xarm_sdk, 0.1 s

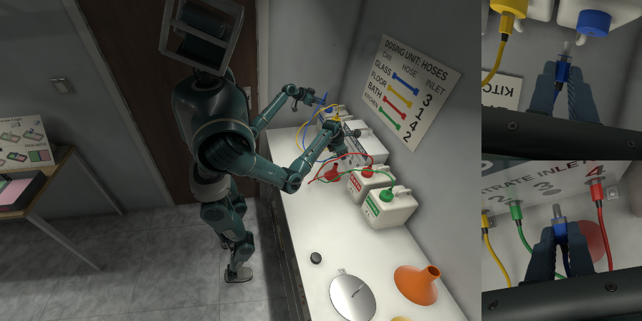R 593 -14 128, 46 4 -89, -9 -99 -10, 14. L 614 302 234, 90 -9 -42, 10 99 0, 14. Base. Camera 51 -711 875, 6 72 -69, 98 -16 -7
right.set_servo_cartesian([592.6, -14.2, 127.9, -173.9, -27.0, -8.3])
right.set_gripper_position(109)
left.set_servo_cartesian([614.3, 302.1, 233.7, -179.8, 65.2, 174.3])
left.set_gripper_position(112)
base.move(0.0, 0.0, 0.0)

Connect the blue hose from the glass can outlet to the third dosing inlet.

right.set_servo_cartesian([603.4, -4.9, 104.9, -173.5, -27.2, -8.4])
right.set_gripper_position(0)
left.set_servo_cartesian([644.9, 317.7, 229.7, -179.9, 65.2, 174.8])
left.set_gripper_position(0)
